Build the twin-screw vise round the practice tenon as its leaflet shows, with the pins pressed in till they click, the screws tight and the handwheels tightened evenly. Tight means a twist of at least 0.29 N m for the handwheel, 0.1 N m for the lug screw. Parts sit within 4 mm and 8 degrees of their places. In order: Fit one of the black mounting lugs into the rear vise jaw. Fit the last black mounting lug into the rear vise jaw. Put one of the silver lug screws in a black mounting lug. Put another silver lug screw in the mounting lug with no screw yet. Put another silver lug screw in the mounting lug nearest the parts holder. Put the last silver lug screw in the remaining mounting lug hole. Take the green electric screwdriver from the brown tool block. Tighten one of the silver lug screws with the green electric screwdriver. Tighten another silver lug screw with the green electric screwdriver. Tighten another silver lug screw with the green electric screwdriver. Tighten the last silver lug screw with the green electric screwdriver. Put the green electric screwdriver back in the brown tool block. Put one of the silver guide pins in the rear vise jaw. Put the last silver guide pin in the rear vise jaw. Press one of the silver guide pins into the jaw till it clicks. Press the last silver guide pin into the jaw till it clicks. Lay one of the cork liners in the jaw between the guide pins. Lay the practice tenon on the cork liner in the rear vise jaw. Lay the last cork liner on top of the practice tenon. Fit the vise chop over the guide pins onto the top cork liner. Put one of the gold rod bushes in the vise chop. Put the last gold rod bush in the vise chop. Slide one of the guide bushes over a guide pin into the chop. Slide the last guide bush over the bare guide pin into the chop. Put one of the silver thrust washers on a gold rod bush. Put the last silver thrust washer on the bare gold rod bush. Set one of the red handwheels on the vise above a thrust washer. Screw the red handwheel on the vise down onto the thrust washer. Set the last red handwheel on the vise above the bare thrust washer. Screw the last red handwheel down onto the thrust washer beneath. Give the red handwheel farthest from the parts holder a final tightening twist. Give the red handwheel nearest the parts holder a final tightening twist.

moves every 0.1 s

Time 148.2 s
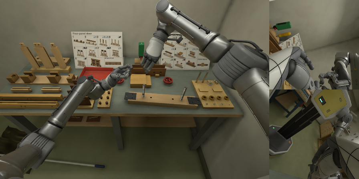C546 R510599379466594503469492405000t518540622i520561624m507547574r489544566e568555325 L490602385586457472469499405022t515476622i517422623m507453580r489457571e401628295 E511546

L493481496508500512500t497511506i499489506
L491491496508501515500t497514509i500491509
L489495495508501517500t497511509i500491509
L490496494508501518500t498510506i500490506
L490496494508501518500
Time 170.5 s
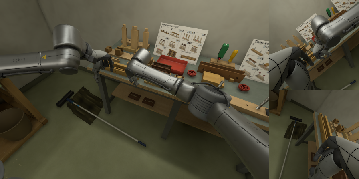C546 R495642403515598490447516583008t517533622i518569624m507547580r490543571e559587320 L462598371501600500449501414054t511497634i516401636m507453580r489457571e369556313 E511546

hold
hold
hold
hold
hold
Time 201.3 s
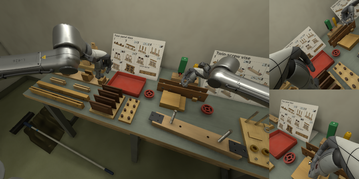C546 R562628385450586493510514599000t519547622i519561624m507548570r489546562e630576285 L461598370500600500449499414009t517467623i518431624m507453580r489457571e366558313 E511546

R507509502503490517500
R499508501503492518500
R493508500502493518500
R489507500502493518500
R484506499501493519500
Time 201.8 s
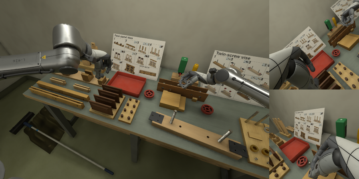C546 R560632386425565486489509599000t519547622i519561624m507548570r489546562e628583284 L461598370500600500449499414009t517467623i518431624m507453580r489457571e366558313 E511546

R480504498500494519500
R477502497499495519500
R475501497499495519500
R474499497498495519500
R473497498497496519500
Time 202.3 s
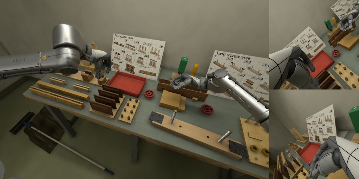C546 R547631385410537477478506597000t519547622i519561624m507548570r489546562e618598286 L461598370500600500449499414009t517467623i518431624m507453580r489457571e366558313 E511546

R472496498497497520500
R472494499497497520500
R473493499496497519500e471516511
R475492499495498517500
R478492499495499515500
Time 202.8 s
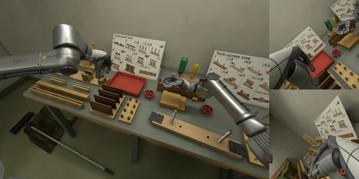C546 R533627384404504471472505596000t519547622i519561624m507548570r489546562e605608289 L461599370500600499449499414009t517467623i518431624m507453580r489457571e366558313 E511546

R482493499496499513500
R484493499497499511500
R488495499498499509500
R491496499498500507500
R495497499499500504500
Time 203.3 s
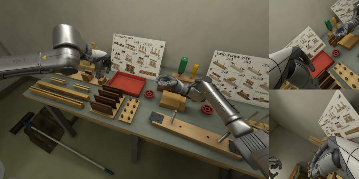C546 R527624385405487471470504595000t519547622i519561624m507548570r489546562e597613291 L461599370500600499449499414009t517467623i518431624m507453580r489457571e366558313 E511546

hold
hold
hold
L503501498501503500500
L506502498501507500500
L509504498501511499500
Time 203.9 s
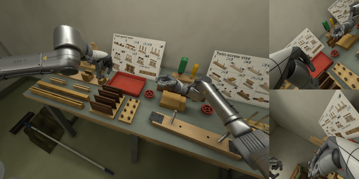C546 R526624385405487470470504595000t519547622i519561624m507548570r489546562e597613291 L462599370500600500444500417009t517467623i518431624m507453580r489457571e367558313 E511546

L511505499501513499500
L512507500502516499500
L514508500503518499500
L515509501503519498500
L515510503504519498500
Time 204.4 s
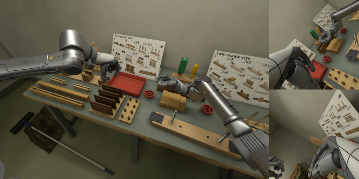C546 R526624385405487470470504595000t519547622i519561624m507548570r489546562e597613291 L468603371502600503424504435009t517467623i518431624m507453580r489457571e368561314 E511546

L514510505505519498500
L514510506505518498500
L513509507505518498500
L514509508506518499500
L514510509506518499500
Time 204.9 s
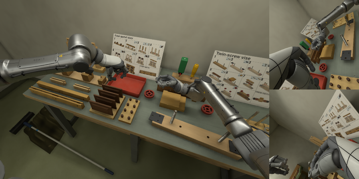C546 R526624385405487470470504595000t519547622i519561624m507548570r489546562e597613291 L475609375507599511407510464009t517467623i518431624m507453580r489457571e372564318 E511546

L514510510507518499500
L515510510507518498500
L515510509507518499500
L516509509506518499500
L516509509506518499500
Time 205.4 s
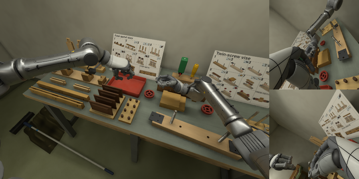C546 R526624385405487470470504595000t519547622i519561624m507548570r489546562e597613291 L484615382514597519401515500009t517467623i518431624m507453580r489457571e379568323 E511546

L517508508507518499500
L517506507507518500500
L518505506506518500500
L518504505505519500500
L519502504505519500500e527505515
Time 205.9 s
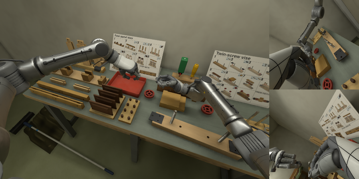C546 R526624384405487470470504595000t519547622i519561624m507548570r489546562e597613291 L493618386522595523407514533009t517467623i518431624m507453580r489457571e389572330 E511546

L519500503505519499500e528503515
L519499502505518499500
L519497501505518499500
L518496499504519499500
L518494498504519499500
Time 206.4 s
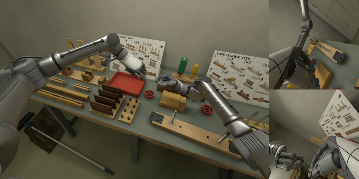C546 R526624384405487470470504595000t519547622i519561624m507548570r489546562e596613290 L503618387532592522423512563009t517467623i518431624m507453580r489457571e402574336 E511546

L517492498504519499500
L517490497503518499500
L516488496503518499500
L516487496503519498500
L515484496503519498500
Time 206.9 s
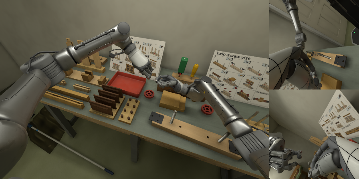C546 R526624384405487470470504595000t519547622i519561624m507548570r489546562e596613290 L511613386541590515449509585009t517467623i518431624m507453580r489457571e416572342 E511546

L514483495502518498500
L512484495502516498500
L511488495502514498500e527490507
L512496497502511499500e526492505
L514502498501507500500
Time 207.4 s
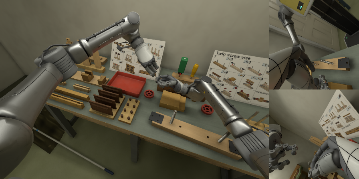C546 R526624384405487470470504595000t519547622i519561624m507548570r489546562e596613290 L517607384547588507471508595009t517467623i518431624m507453580r489457571e428568345 E511546

L516511498
L515516499501501500500
L513517500
L510512500
L505506499
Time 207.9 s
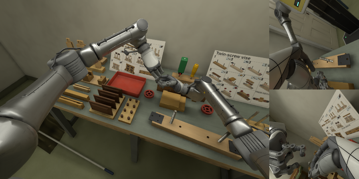C546 R526624384405487470470504595000t519547622i519561624m507548570r489546562e596613290 L525614384547588506474507596009t517467623i518431624m507453580r489457571e437570345 E511546

hold
hold
hold
hold
L499504499501500499500t500499499i500501499
L500508499503499497500t500499500i500502500
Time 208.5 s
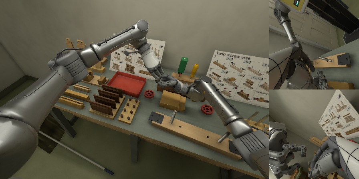C546 R526624384405487470470504595000t519547622i519561624m507548570r489546562e596613290 L525615384547588507474507596009t517467622i518431624m507453580r489457571e437571345 E511546

L500509499503499496500t500499500
L499508499503499497500t500499500i500501500
L500507499502500498500
L501508499
L502508499
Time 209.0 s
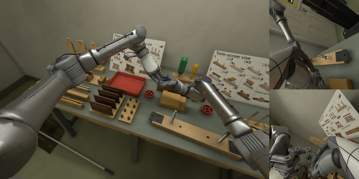C546 R526624384405487470470504595000t519547622i519561624m507548570r489546562e596613290 L526619385551585511473504596007t517466622i518433624m507453580r489457571e435575344 E511546

L501507499
L500503499
hold
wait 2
Rt500506497 L499500498t500501501
R499498499t500506497
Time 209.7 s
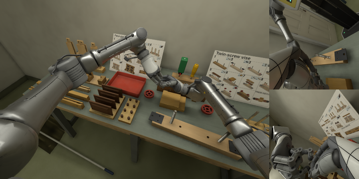C546 R526624384405487470470504595000t519547622i519561624m507548570r489546562e596613290 L526622385551585511473504596007t517466622i518433624m507453580r489457571e436576343 E511546

Rt500506497
Rt500506497 Lt500500502
Rt500506497
Rt500506497 Lt500500501i500502500
Rt500506497 Lt500496500i500505500
Rt500506497 Lt501494500
Rt500507497 Lt501495500i501505500
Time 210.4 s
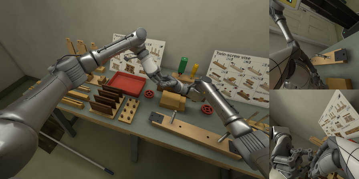C546 R526624384405487470470504595000t519547622i519561624m507548570r489546562e596613290 L526622385551585511473504596004t517464622i518435624m507453580r489457571e435576343 E511546

Rt500507498i501496499 Lt501495500i500501499
Rt500507498 Lt500499500i500502499
Rt500507497 Lt500497499i500504498m500500498r500500498
Rt500506497 Lt500499500i500502499m499500500r500500501
Rt500506496 Lt500497499i501504498m500500499r500500499
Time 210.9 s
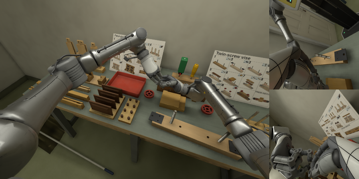C546 R526625384405487470470504595000t519547623i519561624m507548570r489546562e596613290 L526622385551585511473504596001t518462622i518436624m507453579r489457570e435576343 E511546

Rt500506497 Lm500500497r500499498
Rt500506497 Lr500500497
Rt500506497 Lm500500497r500500497
Rt500506497 Lm500500497r500500497
Rt500506497
